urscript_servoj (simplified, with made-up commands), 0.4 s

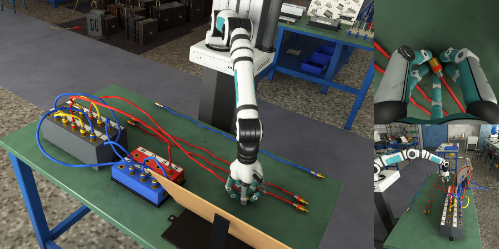R joints -36 71 48 7 57 120, 651 459 17, 0 13 -99, 4 -99 -13, 34, tips 0 -27 147, 22 -7 147, 15 20 146, -14 19 146, -22 -7 147. Torso joints 703. Base. Camera 1390 679 798, -70 -44 -57, -57 82 6
servoj([-0.6284, 1.2316, 0.8376, 0.1257, 0.9895, 2.0921])
rq_move(200)
set_thumb([0.000, -0.027, 0.147])
set_index([0.022, -0.007, 0.147])
set_middle([0.015, 0.020, 0.146])
set_ring([-0.014, 0.019, 0.146])
set_little([-0.022, -0.007, 0.147])
set_torso([0.703])
set_base([0.000, 0.000, 0.0000])

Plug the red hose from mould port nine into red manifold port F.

servoj([-0.6028, 1.1857, 0.9388, 0.2343, 0.8973, 2.0131])
rq_move(212)
set_thumb([0.000, -0.029, 0.147])
set_index([0.014, -0.005, 0.146])
set_middle([0.010, 0.014, 0.146])
set_ring([-0.010, 0.013, 0.146])
set_little([-0.014, -0.004, 0.147])
set_base([0.000, 0.000, 0.0001])
